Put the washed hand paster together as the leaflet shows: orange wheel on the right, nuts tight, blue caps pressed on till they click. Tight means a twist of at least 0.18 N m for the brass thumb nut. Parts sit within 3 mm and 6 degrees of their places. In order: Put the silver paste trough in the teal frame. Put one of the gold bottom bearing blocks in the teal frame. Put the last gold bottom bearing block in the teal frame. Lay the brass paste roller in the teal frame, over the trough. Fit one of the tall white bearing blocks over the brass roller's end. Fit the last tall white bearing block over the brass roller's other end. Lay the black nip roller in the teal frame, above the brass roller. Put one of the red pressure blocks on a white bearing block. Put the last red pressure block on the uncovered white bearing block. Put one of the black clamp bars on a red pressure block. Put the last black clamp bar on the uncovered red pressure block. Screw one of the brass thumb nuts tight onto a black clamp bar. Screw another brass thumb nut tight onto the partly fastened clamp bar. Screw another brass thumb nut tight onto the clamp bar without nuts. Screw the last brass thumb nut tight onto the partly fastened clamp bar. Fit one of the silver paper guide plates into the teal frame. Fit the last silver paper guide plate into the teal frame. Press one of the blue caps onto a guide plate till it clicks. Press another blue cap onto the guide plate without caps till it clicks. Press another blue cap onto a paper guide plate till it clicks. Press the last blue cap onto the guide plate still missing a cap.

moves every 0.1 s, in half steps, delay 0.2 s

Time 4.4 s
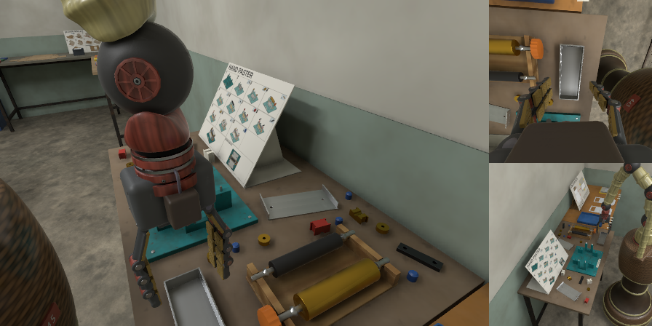C529 R479580318500600500414500449084e438413315

R498516500500508500500
R498506500
R499500498
hold
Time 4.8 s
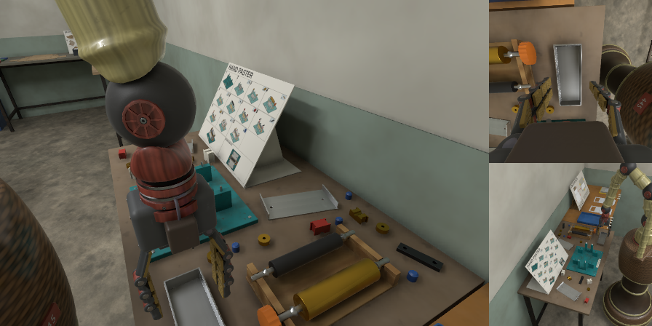C529 R479587318499600500410499456084e444418315

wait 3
R499496498
R499494498
hold
hold
